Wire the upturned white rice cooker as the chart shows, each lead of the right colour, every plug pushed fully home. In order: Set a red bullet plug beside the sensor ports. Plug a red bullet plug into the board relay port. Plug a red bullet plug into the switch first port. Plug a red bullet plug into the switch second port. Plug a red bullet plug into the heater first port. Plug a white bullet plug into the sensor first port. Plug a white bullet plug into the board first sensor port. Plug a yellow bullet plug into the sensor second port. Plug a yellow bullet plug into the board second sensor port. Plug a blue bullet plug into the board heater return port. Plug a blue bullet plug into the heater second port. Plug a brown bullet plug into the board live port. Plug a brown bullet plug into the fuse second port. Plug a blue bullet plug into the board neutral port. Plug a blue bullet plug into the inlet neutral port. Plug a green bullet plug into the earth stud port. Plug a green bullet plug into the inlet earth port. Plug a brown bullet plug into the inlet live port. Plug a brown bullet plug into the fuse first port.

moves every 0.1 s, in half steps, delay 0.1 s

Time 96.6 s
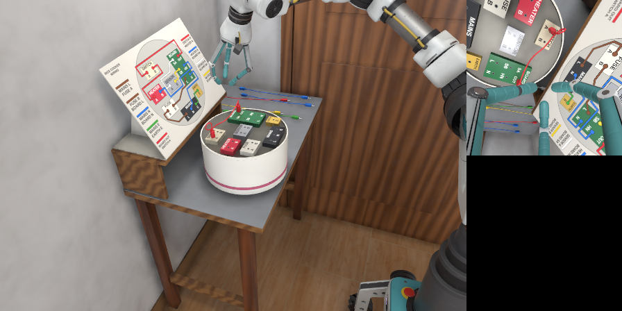C538 R491617501473593525413465535025t500481699i517510699m484509699e590563517

R587510637537408489500e624554603
R584512638542406489500e627558591
R582510639546404488500e631562580
R568518643551402486500e621570568
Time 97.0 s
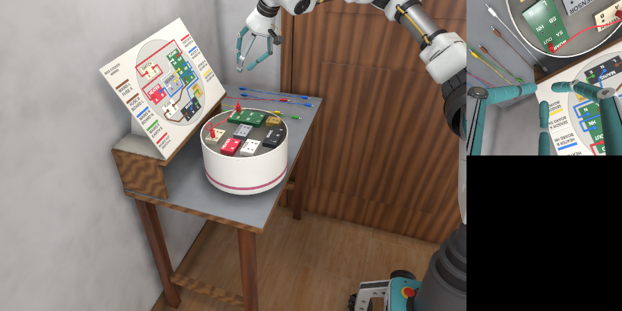C538 R504619525464589528407469479025t500481699i517510699m484509699e611570534

R548534645556402485500e605578557
R518556641559402482500e582580545
R487574633563402483500e555570531
R466584626565404482500
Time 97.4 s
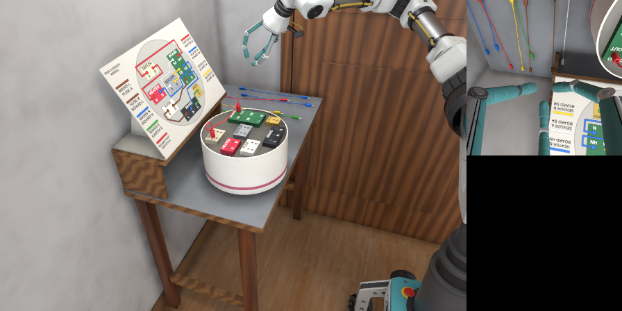C538 R510625550454583531433491426025t500481699i517510699m484509699e630582544

R456590624570408481500
R456590624570412481500
R455588626572414482500
R453588628572418482500t500494500i505503500m495503500e489538507
